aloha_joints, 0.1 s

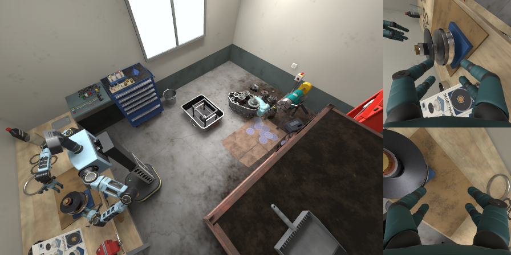R joints 70 30 -78 117 52 -96 125, 456 -48 1139, 39 1 -92, 66 -70 28, 75, tips 19 -46 131, 19 46 131, -19 45 131, -19 -46 131. L joints -67 51 32 124 124 -44 -90, 313 272 1060, 47 -74 -48, -28 39 -88, 48, tips 19 32 131, 19 -32 131, -19 -32 131, -19 32 131. Torso joints 891. Base. Camera -369 864 2365, -30 -45 -84, -79 62 -5
[-1.163, 0.883, 0.565, 2.167, 2.168, -0.770, -1.576, 0.43, 0.019, 0.032, 0.131, 0.019, -0.032, 0.131, -0.019, -0.032, 0.131, -0.019, 0.032, 0.131, 1.225, 0.519, -1.359, 2.040, 0.913, -1.670, 2.184, 0.67, 0.019, -0.046, 0.131, 0.019, 0.046, 0.131, -0.019, 0.045, 0.131, -0.019, -0.046, 0.131, 0.891, 0.000, 0.000, 0.000]

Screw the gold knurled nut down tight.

[-1.164, 0.883, 0.566, 2.168, 2.167, -0.770, -1.575, 0.42, 0.019, 0.033, 0.131, 0.019, -0.031, 0.131, -0.019, -0.032, 0.131, -0.019, 0.033, 0.131, 1.177, 0.811, -1.402, 2.246, 0.699, -1.531, 2.169, 0.68, 0.019, -0.046, 0.131, 0.019, 0.046, 0.131, -0.019, 0.045, 0.131, -0.019, -0.046, 0.131, 0.891, 0.000, 0.000, 0.000]
